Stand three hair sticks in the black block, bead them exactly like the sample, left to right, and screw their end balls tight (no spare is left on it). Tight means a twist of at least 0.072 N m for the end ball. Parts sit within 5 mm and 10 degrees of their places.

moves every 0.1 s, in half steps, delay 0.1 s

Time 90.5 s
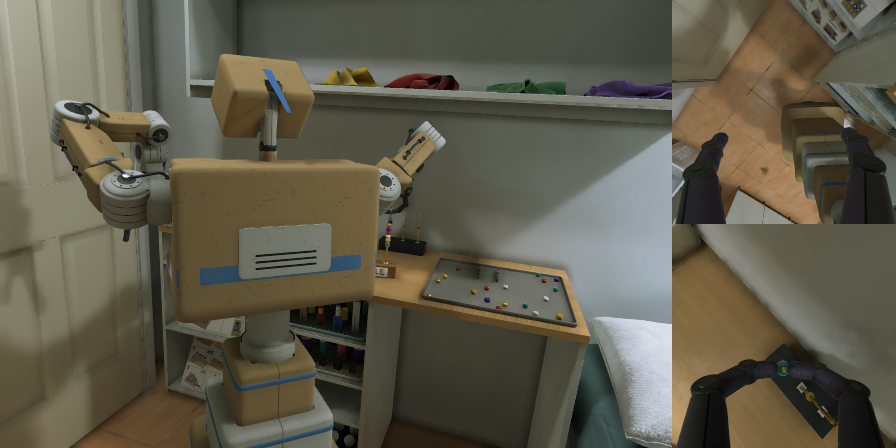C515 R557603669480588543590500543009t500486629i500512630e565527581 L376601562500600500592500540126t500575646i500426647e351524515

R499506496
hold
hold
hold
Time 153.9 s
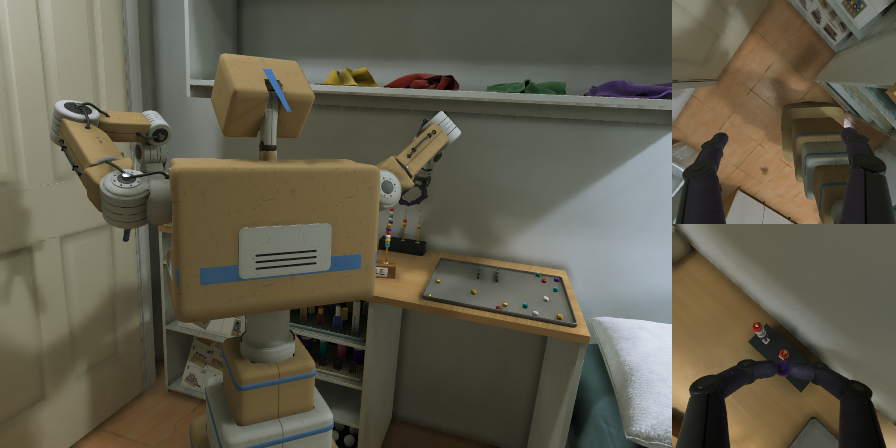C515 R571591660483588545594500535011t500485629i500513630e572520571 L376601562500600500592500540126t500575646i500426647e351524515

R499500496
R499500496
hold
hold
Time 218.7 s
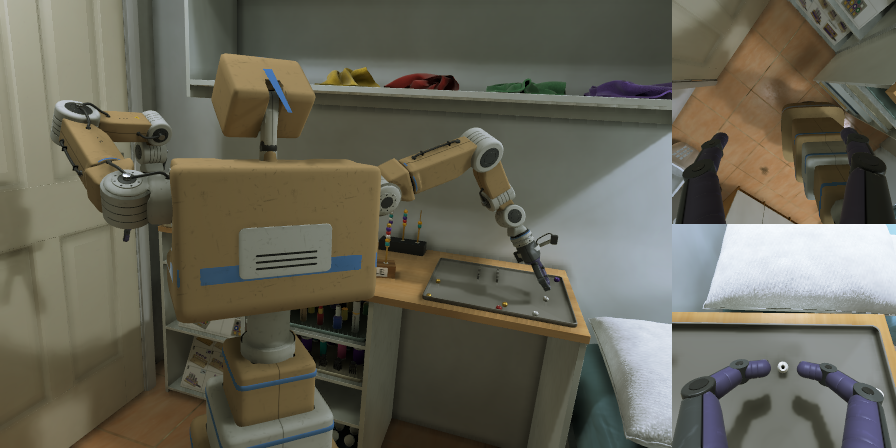C515 R659626554552582477461499408026t500478630i500521630e593529544 L376601562500600500592500540126t500575646i500426647e351524515

R499502499
R499500499
hold
hold
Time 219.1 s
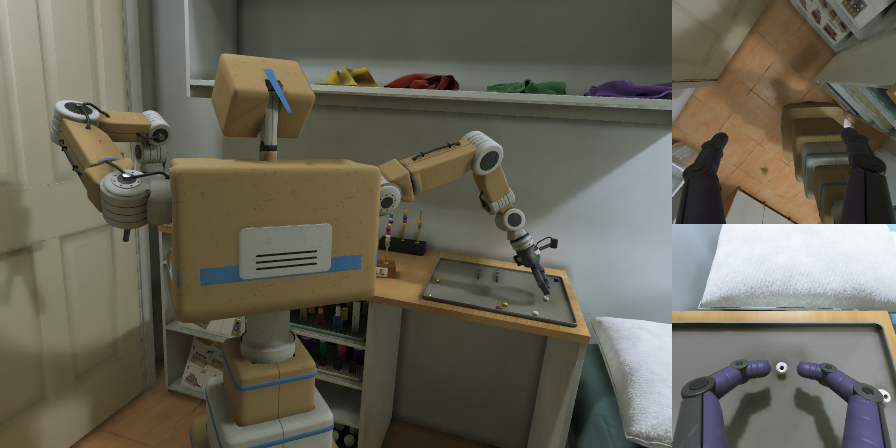C515 R659627554552582477461499408026t500478630i500521630e593530545 L376601561500600500592500540126t500575646i500426647e351524515

hold
hold
hold
R500496500
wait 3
R500504500
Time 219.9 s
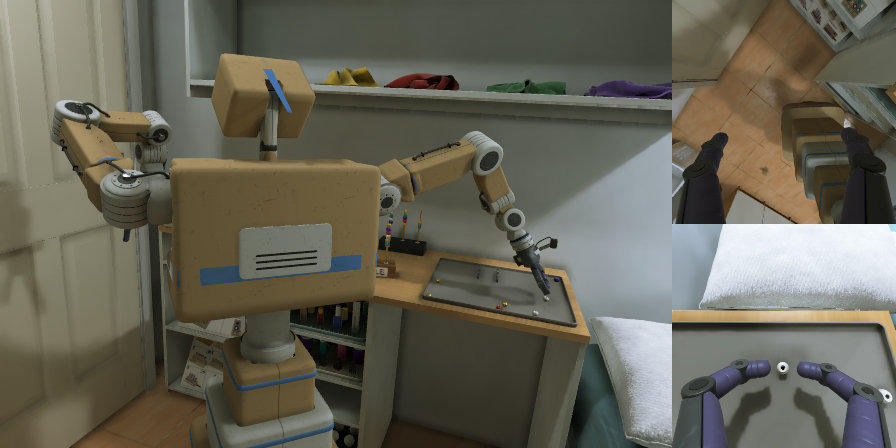C515 R659627554552582477461499408026t500478630i500521630e593530545 L376601562500600500592500540126t500575646i500426647e351524515

R500510500
R501516499
R501520499
R499520499
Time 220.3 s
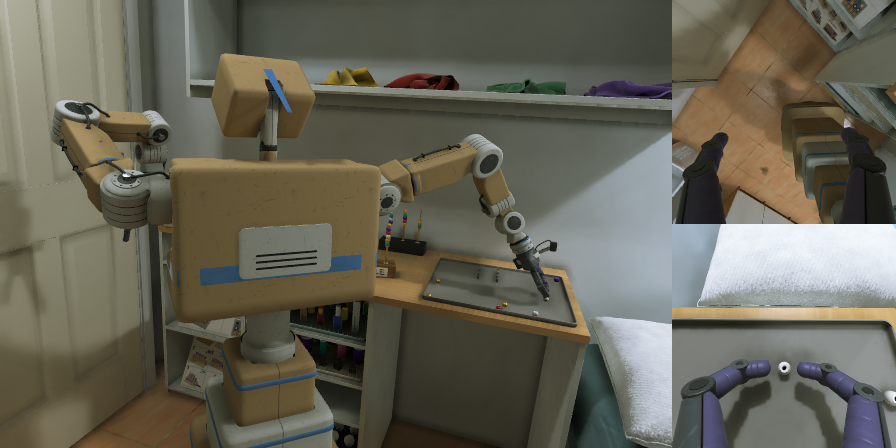C515 R660631555552582477461499408026t500478630i500521630e594533546 L376601562500600500592500540126t500575646i500426647e351524515

R500516497
R500510497
hold
hold
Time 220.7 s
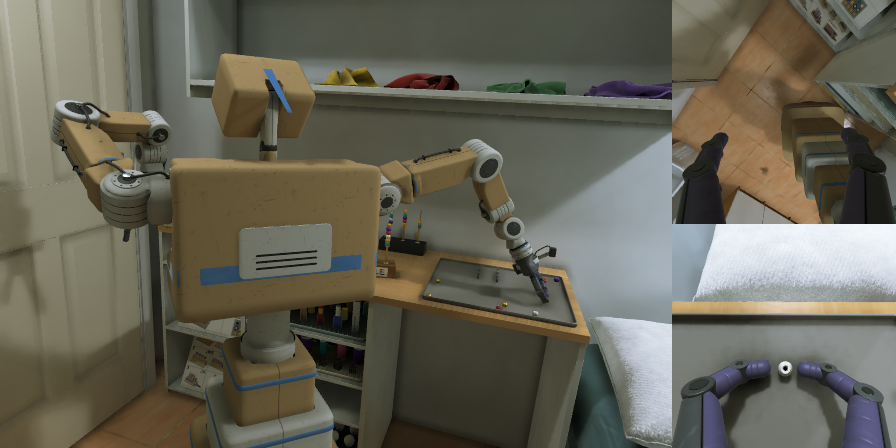C515 R660634555552582477461499408026t500478630i500521630e594535547 L376601562500600500592500540126t500575646i500426647e351524515

R497498497t500507500i500495500
hold
Ri500495500
Ri500495500
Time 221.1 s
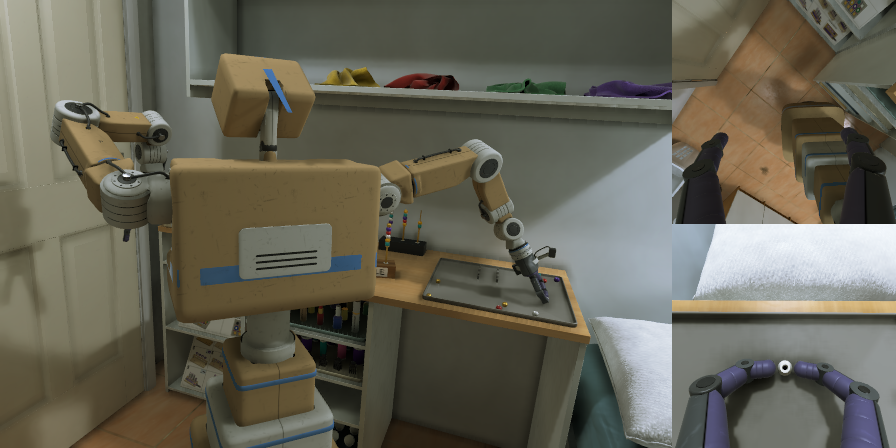C515 R660634555552582477461499408016t500485630i500517630e594535547 L376601562500600500592500540126t500575646i500426647e351524515

Rt500501500i500495500
Rt500502500i500495500
Rt500498500i500499500
Rt500500499i500497498
Rt500503498i500495496
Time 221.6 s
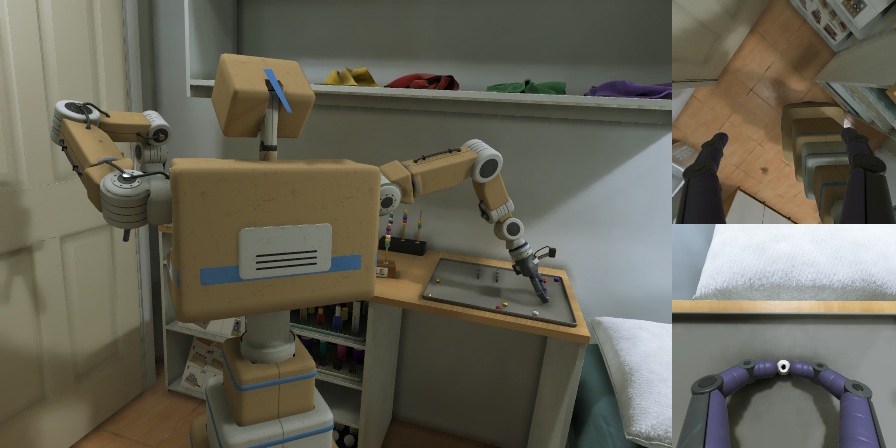C515 R660634555552582477461499408013t500484630i500513631e594535547 L376601562500600500592500540126t500575646i500426647e351524515

Rt500505497i500493496
Rt500504498i500495497
Rt500505498i500494498
hold
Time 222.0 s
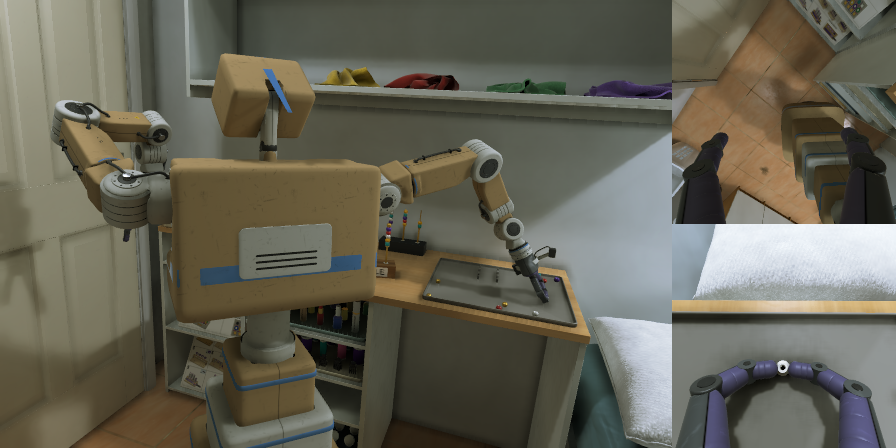C515 R660634555552582477461499408010t500486629i500512629e594535547 L376601562500600500592500540126t500575646i500426647e351524515

hold
Ri500492497
hold
R499494499
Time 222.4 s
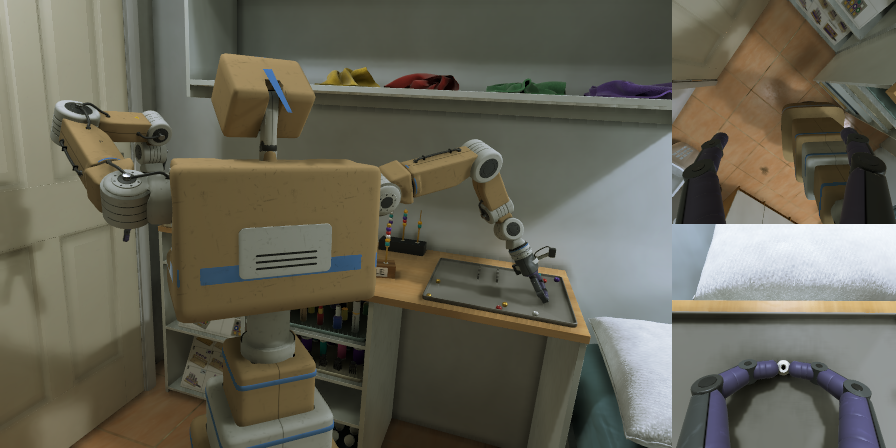C515 R660634555552582477461499408009t500486629i500512630e594535547 L376601562500600500592500540126t500575646i500426647e351524515

R499490499
R500486497
R500480497
R499472499
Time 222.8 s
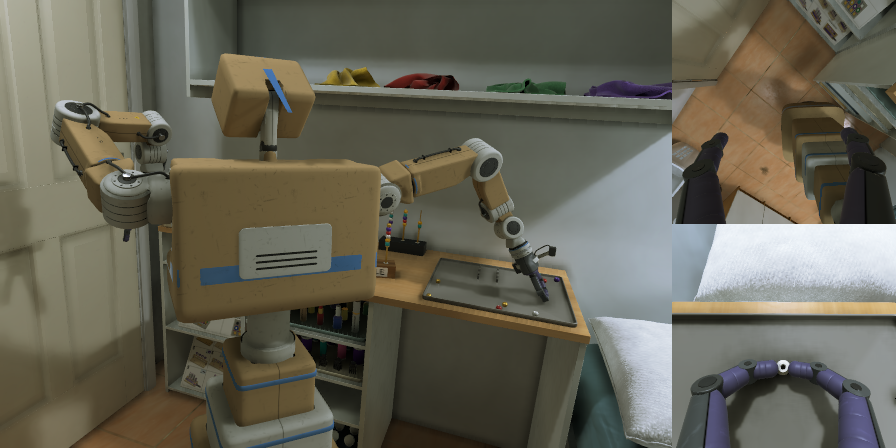C515 R660632555552582477461499408009t500486629i500512631e594533546 L376601562500600500592500540126t500575646i500426647e351524515

R494462505501498499500
R477454528500482500500e491464484
R457450554500464500500
R445454573500452500500
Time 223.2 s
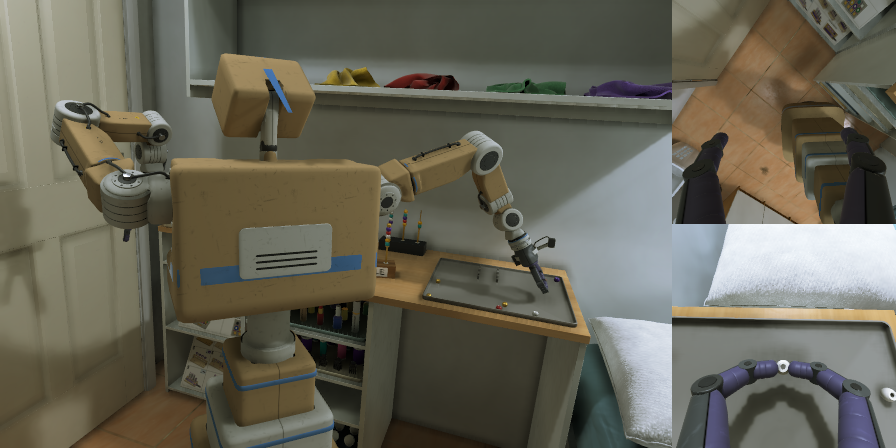C515 R657624559554582482469500405009t500486629i500512631e592525543 L376601562500600500592500540126t500575646i500426647e351524515

R440460583501446501500
R437464586501444501500
R435464587501444501500
R435464587501444501500
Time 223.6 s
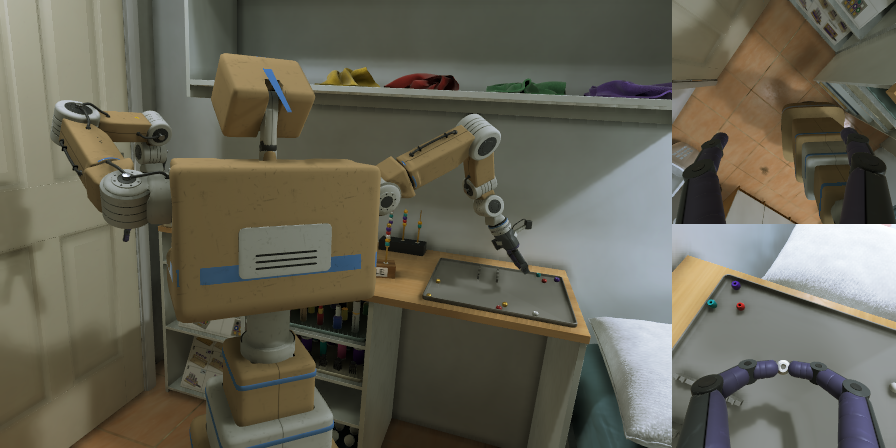C515 R644617577557582504507500400009t500486629i500512631e587517541 L376601562500600500592500540126t500575646i500426647e351524515

R437464586501446501500
R437464586501446501500
R435462587500444500500
R437464586500444500500
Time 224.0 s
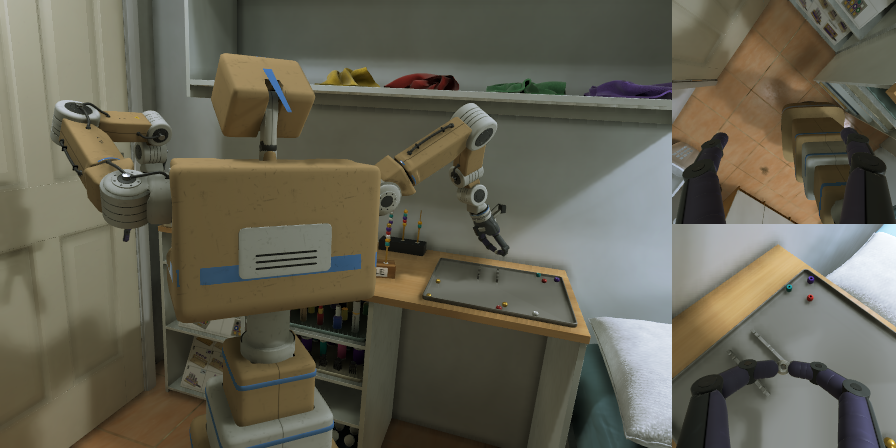C515 R631609597550583525545500411009t500486629i500512631e584512540 L376601562500600500592500540126t500575646i500426647e351524515

R437464586501446501500
R437462586501446501500
R437462586501444501500
R437464586501444501500
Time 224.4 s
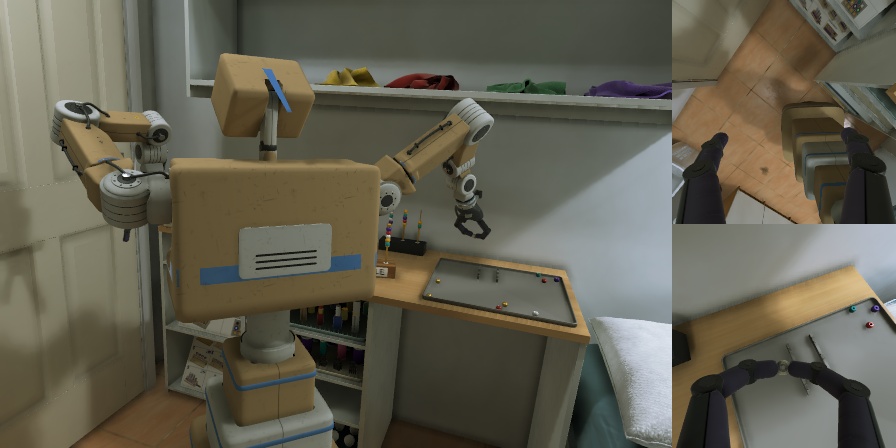C515 R617602616537583543577499436009t500486629i500512631e583510542 L376601562500600500592500540126t500575646i500426647e351524515

R437464586501444501500
R437462586501446501500
R435462587501444501500
R439464581501446501500
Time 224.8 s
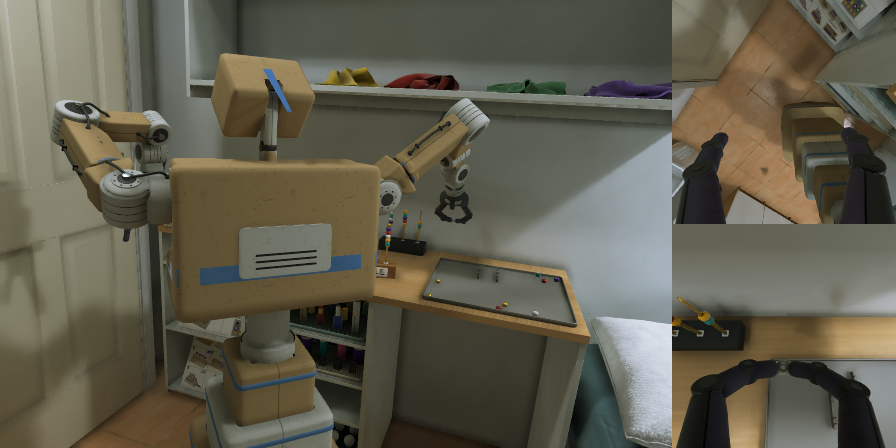C515 R603595635516583554596500471009t500486629i500512631e581511548 L376601562500600500592500540126t500575646i500426647e351524515

R445466573501452501500
R457474554501464501500
R473482532501478501500
R486492515503488500500
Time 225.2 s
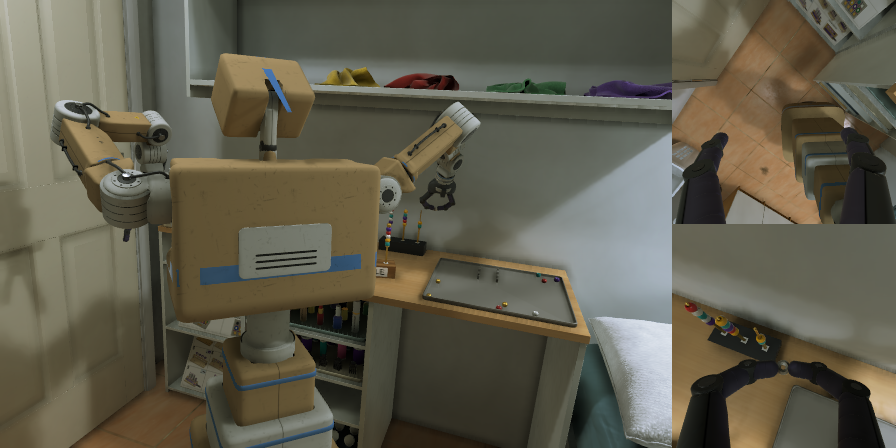C515 R592590649499583556600501502009t500486629i500512631e579513556 L376601562500600500592500540126t500575646i500426647e351524515

R496500504
R499502499
R500502497
R497502497
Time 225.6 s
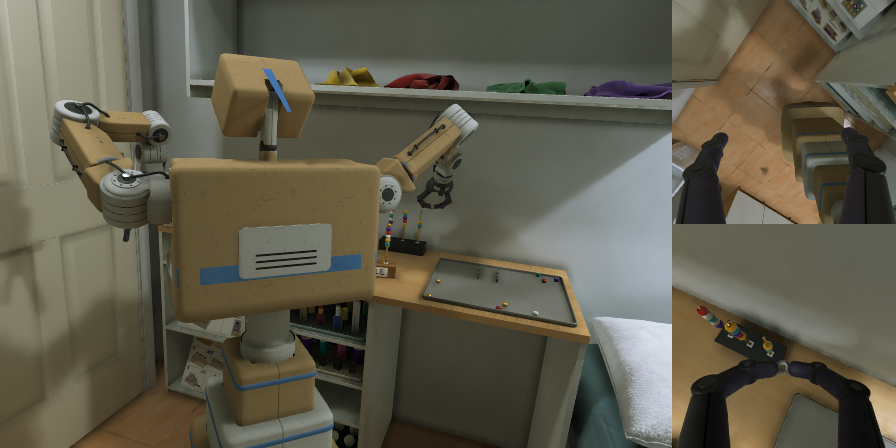C515 R591590651497583556600500505009t500486629i500512631e579514557 L376601562500600500592500540126t500575646i500426647e351524515

hold
hold
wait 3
R502496496
hold
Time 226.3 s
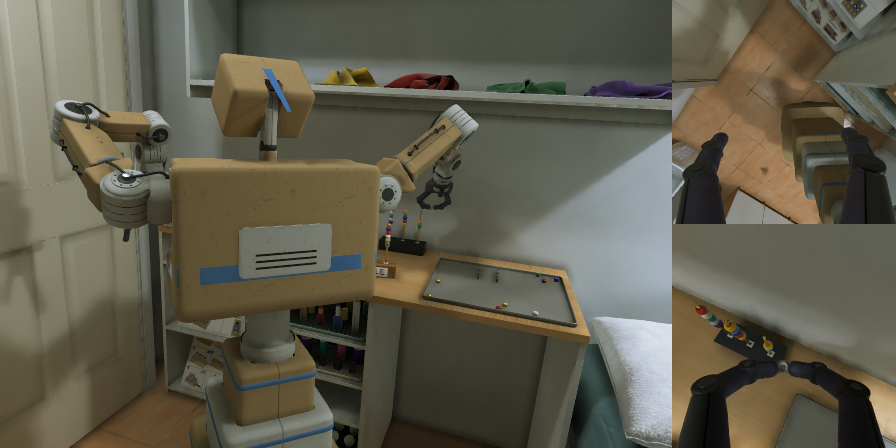C515 R591591651497582556600501505009t500486629i500512631e579514557 L376601562500600500592500540126t500575646i500426647e351524515

R499496496
hold
hold
R493496504
R487496512
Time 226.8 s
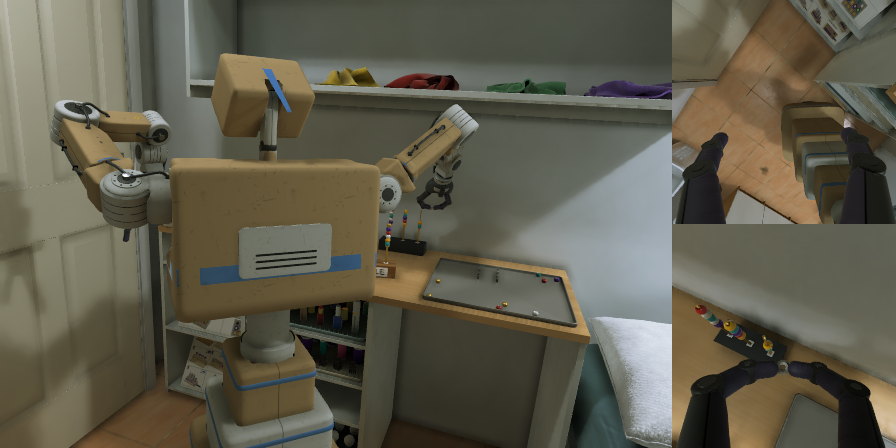C515 R591591651497582556600501505009t500486629i500512631e579514557 L376601561500600500592500540126t500575646i500426647e351524515

R480496523
R474498528
R474500528
R476502524
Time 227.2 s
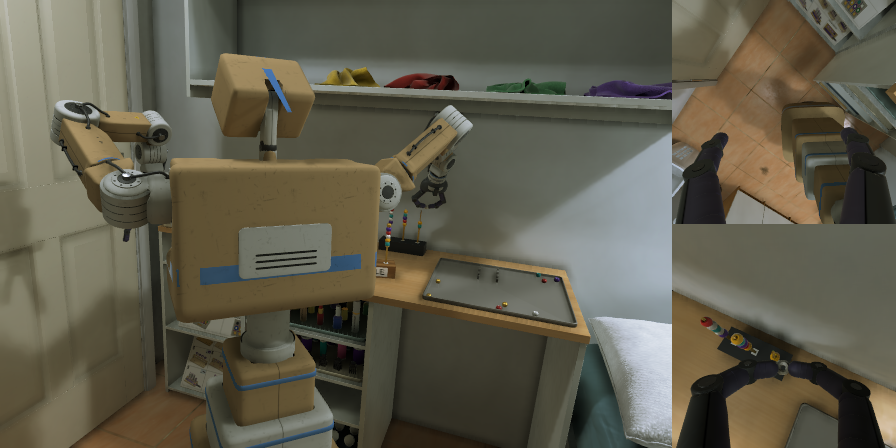C515 R586591657497583556600500505009t500486629i500512631e576515563 L376601562500600500592500540126t500575646i500426647e351524515

R485502516
R491502508
R496502501
R497504497
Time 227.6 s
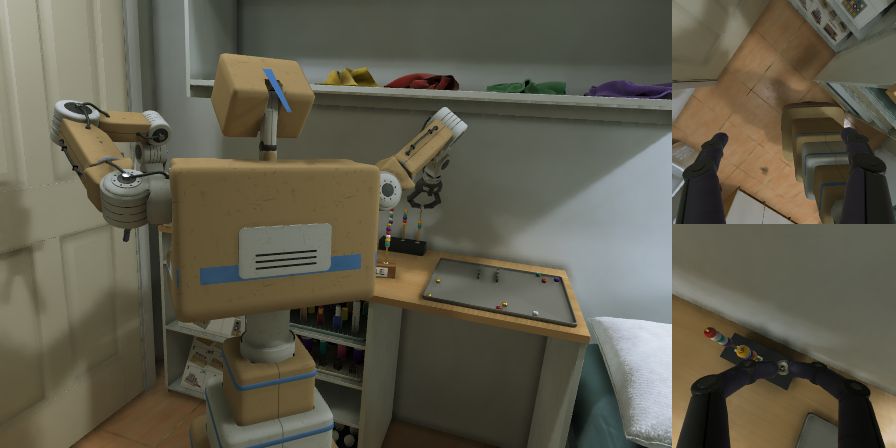C515 R584593660497583556600501505009t500486629i500512631e575517565 L376601562500600500592500540126t500575646i500426647e351524515

R499506496
R499510496
R499516496
R499522496
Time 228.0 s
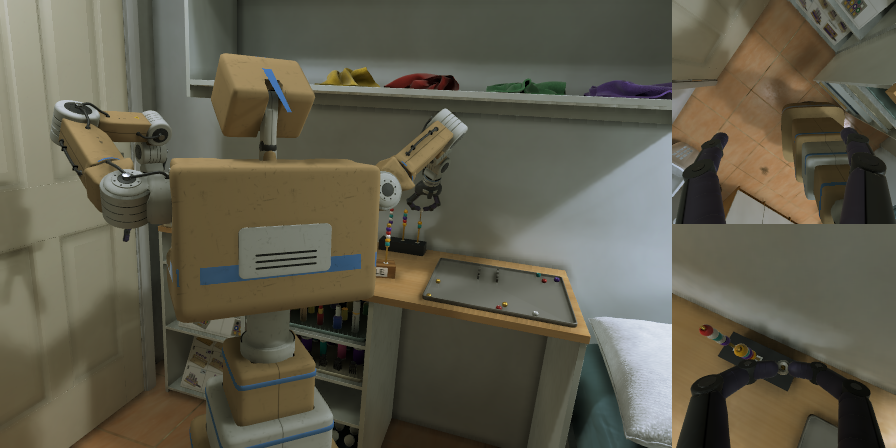C515 R584596660497583556600501505009t500486629i500512631e575518566 L376601562500600500592500540126t500575646i500426647e351524515

R498530494
R496534493
R496526496
R497514497
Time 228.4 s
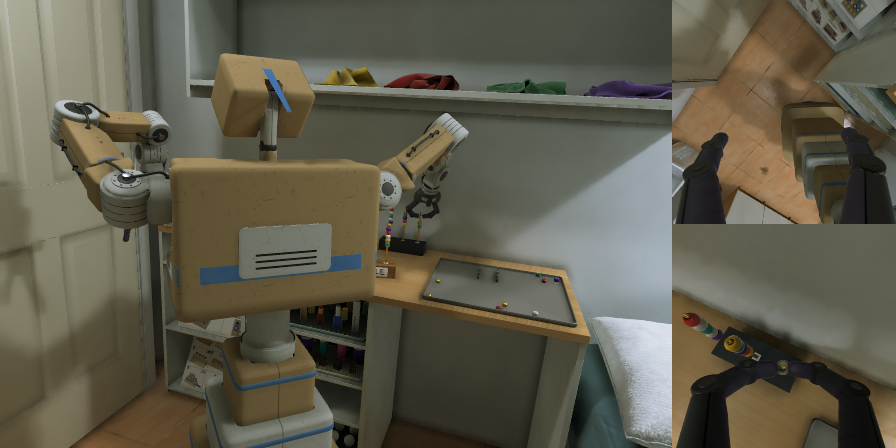C515 R583603659497583556600501505009t500486629i500512631e576521567 L376601562500600500592500540126t500575646i500426647e351524515

R499506496t500504498i500492495
hold
hold
hold
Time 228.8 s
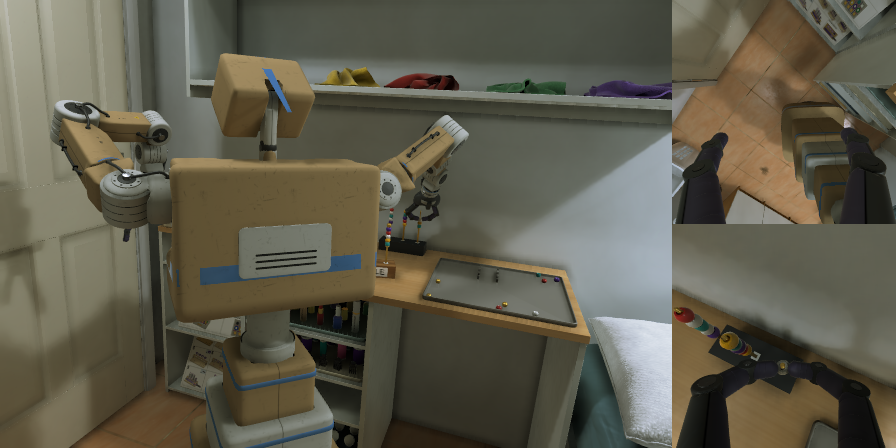C515 R583604659497582556600501505009t500486629i500512630e577522567 L376601562500600500592500540126t500575646i500426647e351524515

Rt500502499i500496498
Rt500500499i500499500
Rt500498500i500502500
Rt500496500i500504500
Rt500492501i500509500
Rt500494500
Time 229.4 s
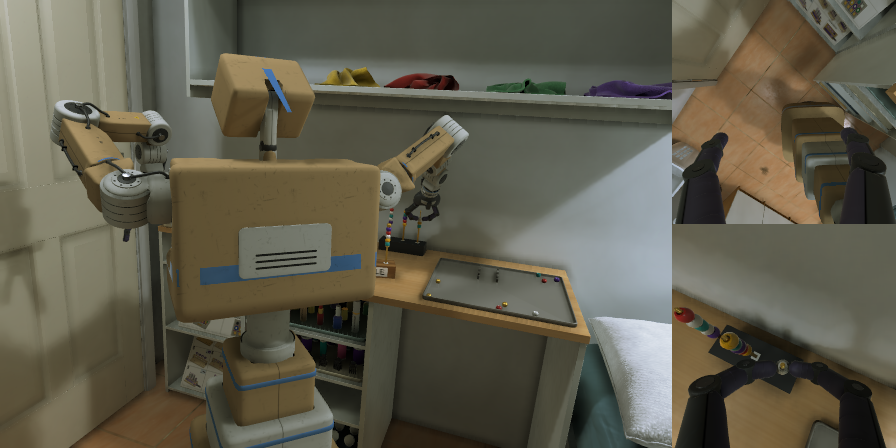C515 R583604659497583556600501505015t500483630i500514631e577521567 L376601562500600500592500540126t500575646i500426647e351524515

Rt500497500
Ri500502500
hold
hold
R499488496
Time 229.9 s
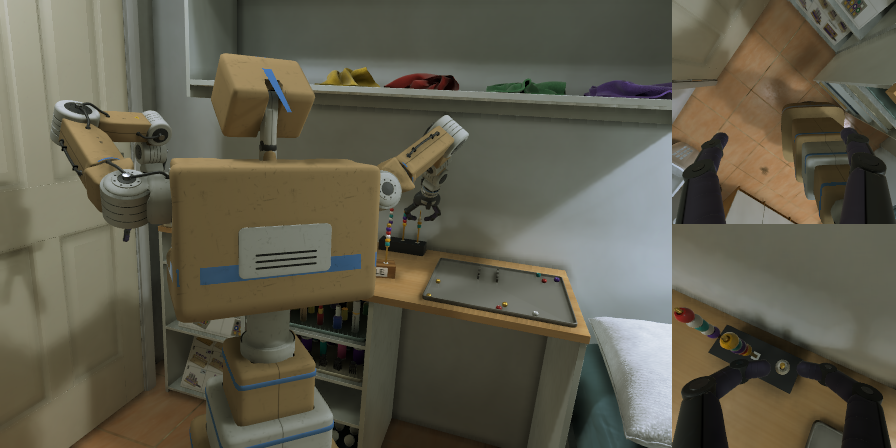C515 R583604659497582556600501505026t500478630i500521631e577521567 L376601562500600500592500540126t500575646i500426647e351524515

R499476496
R502452496
R505426493
R522424480500506500500
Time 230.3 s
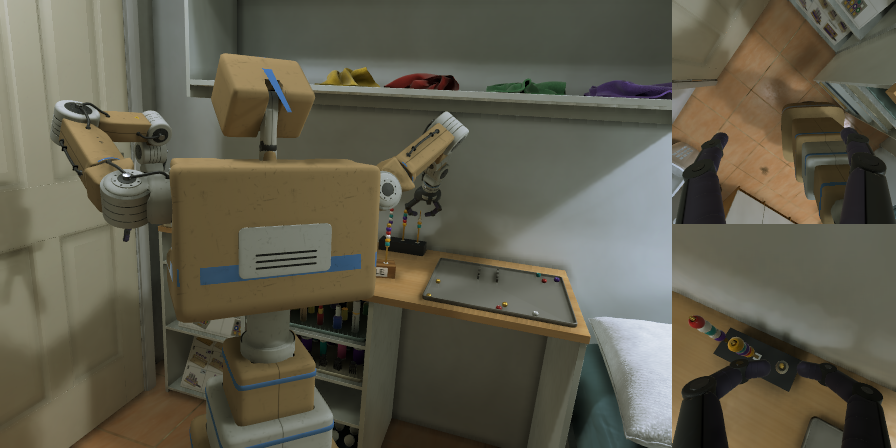C515 R584595659497582557600501505026t500478630i500521631e575517565 L376601562500600500592500540126t500575646i500426647e351524515

R551452458500520500500e512482465
R574484442500528500500
R582508438497528500500
R584520435497528500500
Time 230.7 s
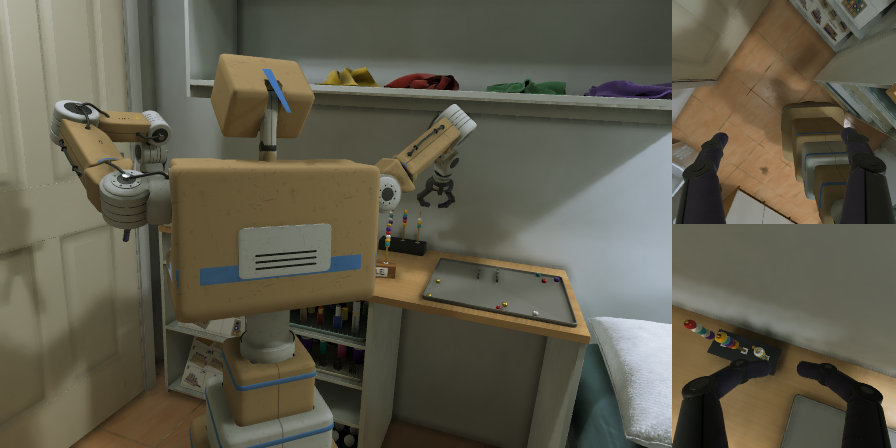C515 R598590649506583556599501489026t500478630i500521631e580515556 L376601561500600500592500540126t500575646i500426647e351524515

R582524438499526499500
R582526438501524499500
R582528435500526500500
R580528437499526499500
